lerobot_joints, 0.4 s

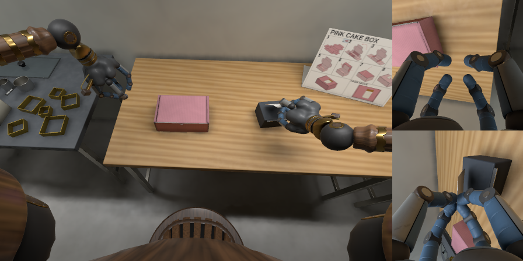R joints 78 97 -133 136 -12 -45 -30, 610 -350 171, 81 13 -57, -51 63 -58, 3, tips 0 -13 173, 11 0 173, -1 10 172, -12 -2 173. L joints 70 90 -101 109 95 -66 -16, 641 348 197, 9 -26 -96, -59 77 -26, 40, tips 0 30 179, 30 0 179, 0 -30 179, -29 0 179. Torso joints 359. Base. Camera 103 3 808, 51 2 -86, 5 -100 0
{"right_j1.pos": 77.9, "right_j2.pos": 96.6, "right_j3.pos": -133.2, "right_j4.pos": 136.0, "right_j5.pos": -11.9, "right_j6.pos": -45.2, "right_j7.pos": -29.8, "right_grip.pos": 2, "right_thumb_x.pos": 0.0, "right_thumb_y.pos": -12.6, "right_thumb_z.pos": 173.5, "right_index_x.pos": 10.6, "right_index_y.pos": -0.5, "right_index_z.pos": 172.8, "right_middle_x.pos": -0.7, "right_middle_y.pos": 10.4, "right_middle_z.pos": 172.3, "right_ring_x.pos": -11.6, "right_ring_y.pos": -1.7, "right_ring_z.pos": 173.3, "left_j1.pos": 69.9, "left_j2.pos": 90.1, "left_j3.pos": -101.3, "left_j4.pos": 109.1, "left_j5.pos": 94.9, "left_j6.pos": -65.7, "left_j7.pos": -16.2, "left_grip.pos": 21, "left_thumb_x.pos": 0.0, "left_thumb_y.pos": 30.0, "left_thumb_z.pos": 179.1, "left_index_x.pos": 29.8, "left_index_y.pos": 0.4, "left_index_z.pos": 179.0, "left_middle_x.pos": 0.2, "left_middle_y.pos": -29.6, "left_middle_z.pos": 179.0, "left_ring_x.pos": -29.4, "left_ring_y.pos": 0.1, "left_ring_z.pos": 179.0, "t1.pos": 359.5, "forward.pos": 0.0, "left.pos": 0.0, "turn_left.pos": 0.0}

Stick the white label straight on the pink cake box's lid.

{"right_j1.pos": 76.6, "right_j2.pos": 96.0, "right_j3.pos": -133.1, "right_j4.pos": 136.4, "right_j5.pos": -11.1, "right_j6.pos": -47.1, "right_j7.pos": -30.0, "right_grip.pos": 0, "right_thumb_x.pos": 0.0, "right_thumb_y.pos": -8.7, "right_thumb_z.pos": 171.2, "right_index_x.pos": 3.8, "right_index_y.pos": 0.5, "right_index_z.pos": 169.2, "right_middle_x.pos": -0.5, "right_middle_y.pos": 3.3, "right_middle_z.pos": 168.1, "right_ring_x.pos": -2.6, "right_ring_y.pos": 0.2, "right_ring_z.pos": 168.0, "left_j1.pos": 67.7, "left_j2.pos": 90.4, "left_j3.pos": -101.3, "left_j4.pos": 108.2, "left_j5.pos": 95.3, "left_j6.pos": -66.8, "left_j7.pos": -14.5, "left_grip.pos": 21, "left_thumb_x.pos": 0.0, "left_thumb_y.pos": 30.1, "left_thumb_z.pos": 179.1, "left_index_x.pos": 30.0, "left_index_y.pos": 0.3, "left_index_z.pos": 179.3, "left_middle_x.pos": 0.2, "left_middle_y.pos": -30.1, "left_middle_z.pos": 179.3, "left_ring_x.pos": -29.6, "left_ring_y.pos": 0.1, "left_ring_z.pos": 179.3, "t1.pos": 359.4, "forward.pos": -0.1, "left.pos": -0.1, "turn_left.pos": 0.0}
